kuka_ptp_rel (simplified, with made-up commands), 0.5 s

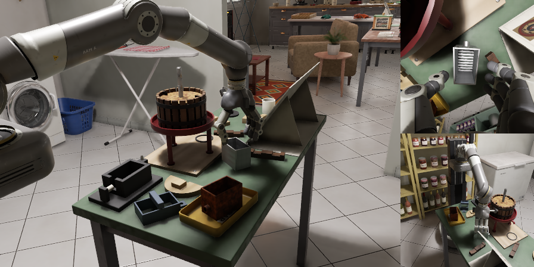R joints 15 70 7 47 -28 72 0, 796 -160 1012, 3 -1 -100, 87 -49 3, 82, tips 0 -54 176, 30 52 178, 0 52 178, -30 52 178. Torso joints 952. Base. Camera -202 -734 1495, 74 55 -38, 58 -81 -4

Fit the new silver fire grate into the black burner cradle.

PTP_REL {A1 -0.88, A2 2.47, A3 -0.08, A4 -1.08, A5 0.43, A6 -1.74, A7 1.39}
GRIP(71.6)
SET_thumb({thumb_x 0.0, thumb_y 1.9, thumb_z 0.0})
SET_index({index_x 0.0, index_y -1.8, index_z -0.1})
SET_middle({middle_x 0.0, middle_y -1.8, middle_z -0.1})
SET_ring({ring_x 0.0, ring_y -1.9, ring_z -0.1})
